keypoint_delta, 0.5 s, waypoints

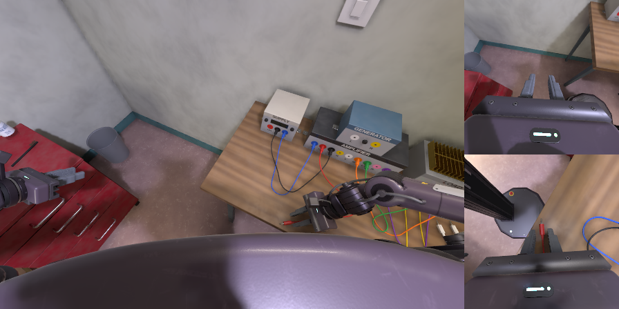R 217 640 136, -50 87 -7, -12 0 99, 24. L -472 490 236, 27 70 66, 93 -1 -38, 27. Base. Camera 1477, 0 85 53, 100 0 0

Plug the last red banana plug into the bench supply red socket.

R491540500500501500501501500 L500500500 B500500500
